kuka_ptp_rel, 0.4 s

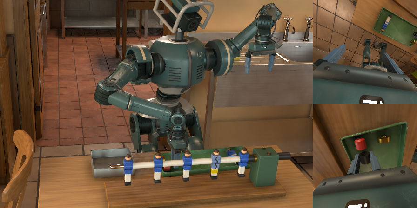R joints 86 47 -102 107 -98 76 -18, 431 -195 33, 0 0 -100, -99 17 0, 29. L joints -14 136 43 110 139 -91 44, 345 234 372, 0 0 -100, 0 -100 0, 110. Torso joints 364. Base. Camera 1870 -972 984, -83 39 -39, 41 91 5

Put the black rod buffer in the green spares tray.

R: PTP_REL {A1 -1.35, A2 -0.54, A3 -0.52, A4 -0.98, A5 -1.13, A6 -1.21, A7 -0.07}
R: GRIP(0.2)
L: PTP_REL {A1 -0.14, A2 0.09, A3 0.01, A4 -0.13, A5 -0.01, A6 0.02, A7 -0.06}
